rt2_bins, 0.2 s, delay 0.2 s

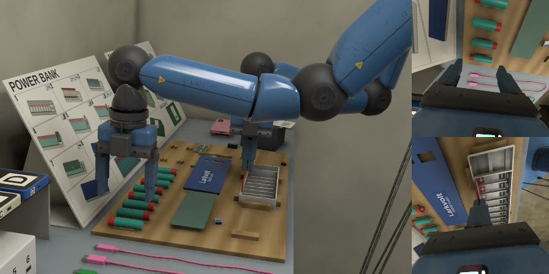R 424 -18 59, -1 5 -100, -100 0 1, 2. L 621 280 83, 0 0 -100, -100 1 0, 78. Base. Camera 359 1089 435, 14 -95 -28, -98 -17 7

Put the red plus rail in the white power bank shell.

0 128 129 126 121 128 126 255 128 128 128 128 128 128 43 128 128 128
